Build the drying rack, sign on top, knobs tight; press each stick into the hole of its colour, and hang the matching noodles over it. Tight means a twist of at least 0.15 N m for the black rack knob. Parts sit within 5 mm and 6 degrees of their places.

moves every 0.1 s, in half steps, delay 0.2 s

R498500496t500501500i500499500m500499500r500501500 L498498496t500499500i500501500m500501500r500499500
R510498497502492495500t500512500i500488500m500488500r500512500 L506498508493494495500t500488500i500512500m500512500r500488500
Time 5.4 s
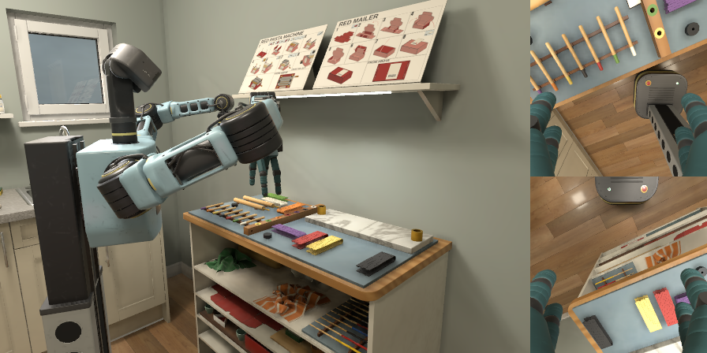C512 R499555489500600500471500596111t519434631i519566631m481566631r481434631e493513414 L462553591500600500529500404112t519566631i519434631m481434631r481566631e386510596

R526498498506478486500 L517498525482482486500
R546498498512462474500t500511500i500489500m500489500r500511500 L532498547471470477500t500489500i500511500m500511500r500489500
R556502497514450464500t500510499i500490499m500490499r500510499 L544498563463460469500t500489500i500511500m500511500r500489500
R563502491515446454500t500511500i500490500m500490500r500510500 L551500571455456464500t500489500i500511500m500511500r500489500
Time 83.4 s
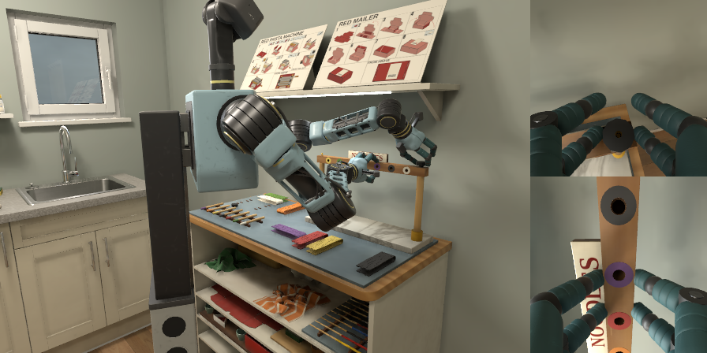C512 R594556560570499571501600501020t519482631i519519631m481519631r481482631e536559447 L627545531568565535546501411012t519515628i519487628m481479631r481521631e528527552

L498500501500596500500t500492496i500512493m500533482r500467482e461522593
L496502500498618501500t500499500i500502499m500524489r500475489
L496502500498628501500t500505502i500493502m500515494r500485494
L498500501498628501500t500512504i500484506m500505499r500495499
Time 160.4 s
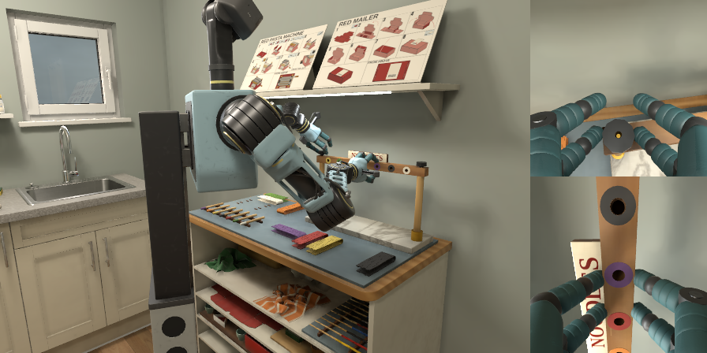C512 R594556560570499571501600501020t518482631i519519631m481519631r481482630e536559447 L560545608564564541554500416025t519521630i519480630m481477631r481522631e450514605

L499502498499582503500t500484491i500524483m500540475r500460475
L497502499500606500500t500511505i500484507m500503501r500498501
L499502498499618498500t500512505
L501500497500606496500i500484507r500497501
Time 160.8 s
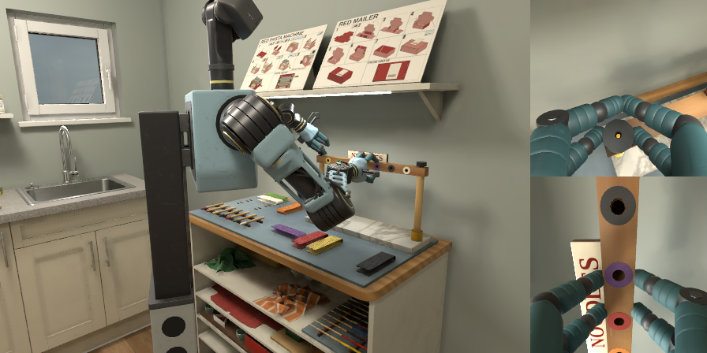C512 R594556560570499571501600501020t518482631i519519631m481519631r481482630e536559447 L560545607573566516521500402000t519507626i519498624m481480630r481519630e445528602

L502496499499582494500m500505500r500495500
Rt501532483 L501496497498562496500t500501501i500496501m500506499r500494499
L499496494499552498500m500507498r500493499e528402520
L496498496500548500500m500508498
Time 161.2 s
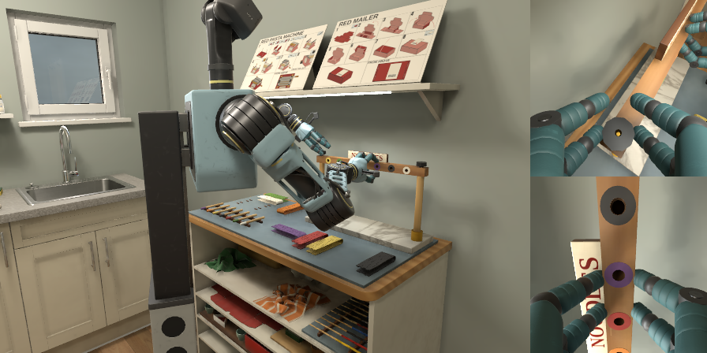C512 R594556560570499571501600501020t518482631i519519631m481519631r481482630e536559447 L560545606571565471462500407020t519519631i519482631m481478632r481521632e449524604

L496496502500546500500m500509498r500493498
L499496503502544499500t500503500i500497500m500506498r500497498
L504498498500516500500t500511500i500490500m500497498r500505498e527480500
L499500498500474500500i500490500m500495498r500506498
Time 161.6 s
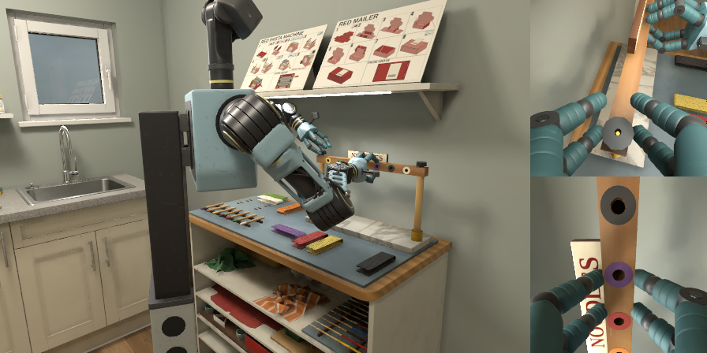C512 R594556560570499571501600501020t519482631i519519631m481519631r481482630e536559447 L559545606559565452437500422021t519518631i519481631m481479632r481521633e457499605

L497500495500434500500m500493498r500506498e426666494
L503498492501406497500
L504494498502386499500m500496500r500503500
L501494506502372499500
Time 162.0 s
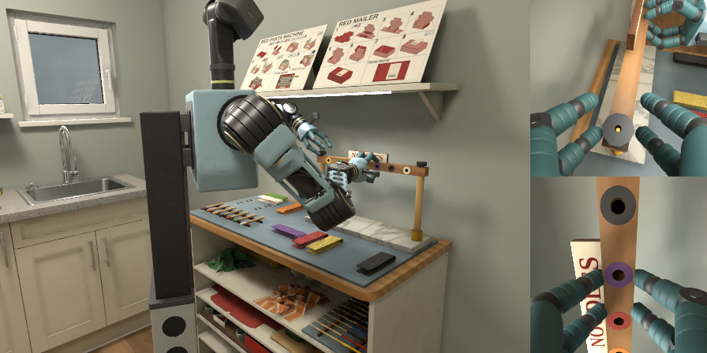C512 R594556560570499571501600500020t519482631i519519631m481519631r481482630e536559447 L559546605565566462450499413041t519529631i519472631m481474630r481527631e449519605

L500492504501370497500r500501501
L500492500502382495500m500499501
L502494499502404495500
L502496499503438496500
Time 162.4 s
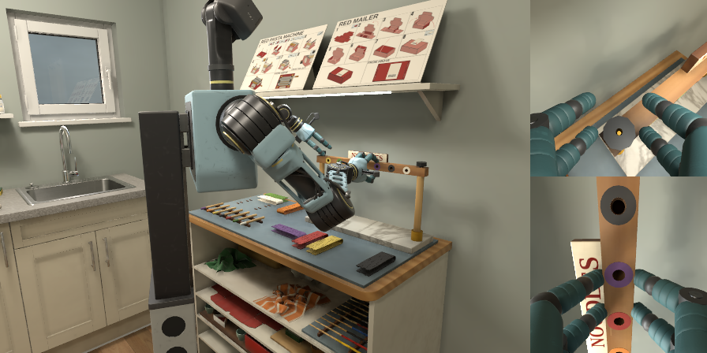C512 R594556560570499571501600500020t519482631i519519631m481519631r481482630e536559447 L560545607573566517522500403042t519529631i519471631m481472630r481529631e446523603

hold
hold
hold
hold
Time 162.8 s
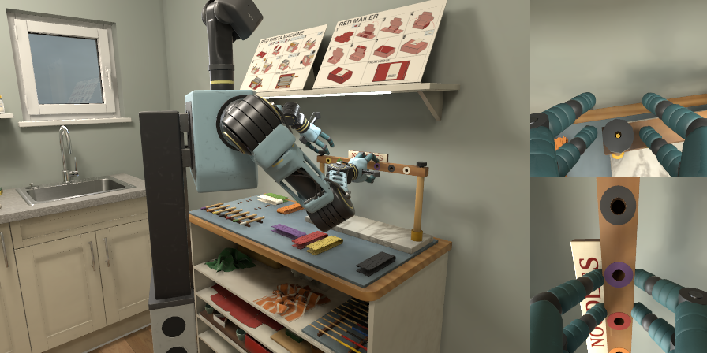C512 R594556560570499571501600500020t519482631i519519631m481519631r481482630e536559447 L560545608564564542555500416042t519529631i519471631m481471631r481529631e451511606

Lt500492500i500507500m500507500r500493500
L497498499500502500500t500496499i500505499m500506499r500494499
Lt500485495i500522493m500522493r500478493
L497498499500506500500t500495500i500505500m500505500r500495500
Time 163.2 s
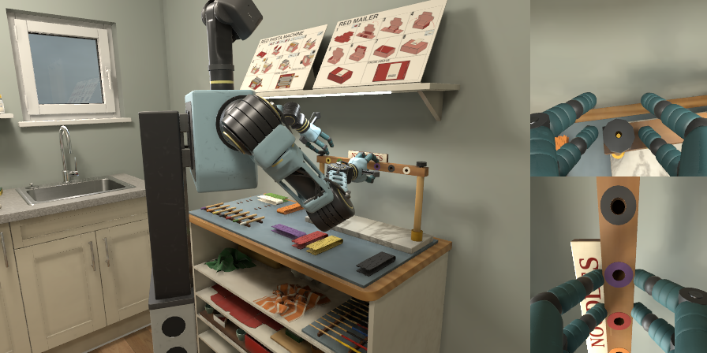C512 R594556560570499571501600500020t519482631i519519631m481519631r481482630e536559447 L560545608564565542555500416034t519525631i519475631m481475631r481525631e451512606

L499500498500518500500i500503501m500498501r500502501
L501500497500534500500t500500502i500498503r500502501
L498502496500564500500t500493497i500511496m500514495r500485495
L499500498501590502500t500480491i500530485m500533485r500466485
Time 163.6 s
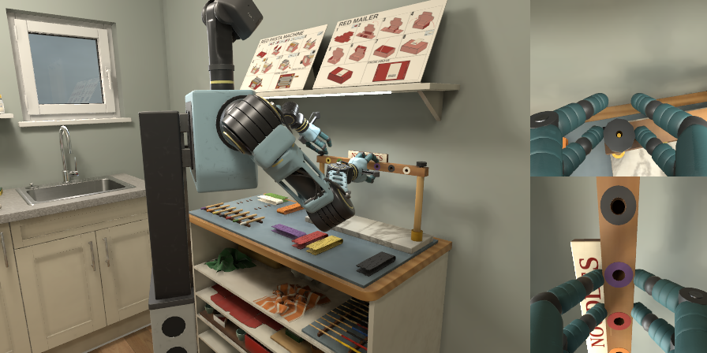C512 R594556560570499571501600500020t519482631i519519631m481519631r481482630e536559447 L560545608567565535546500411022t519519631i519482630m481477631r481524631e448518605

L499500498500612500500t500474487i500538476m500542476r500458476
L501498497499620498500t500483492i500525484m500536480r500463480
L501496497498608496500t500492497i500512493m500530486r500469485
L502496495498594496500t500511505i500483507m500501502r500497501
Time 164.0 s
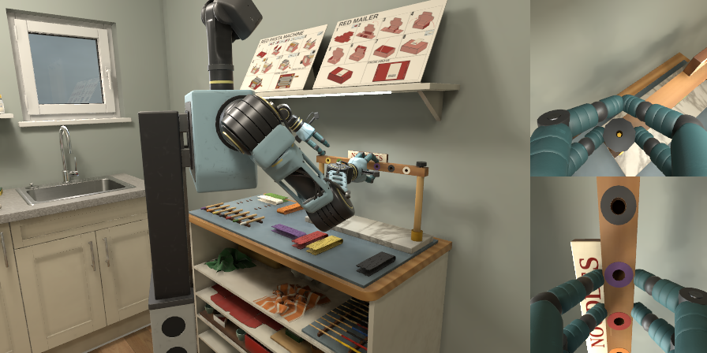C512 R594556560570499571501600500020t519482631i519519631m481519631r481482630e536559447 L560545606574566491488500401000t519508626i519498624m481481630r481520630e445526602

L496498497500580496500r500496501e553350521
L494496501501568497500t500510504m500503501e565340510
L497494504501554497500t500510501i500486502m500501500r500501500
L501496497500512500500t500513500i500485500m500493499r500508499e518478500
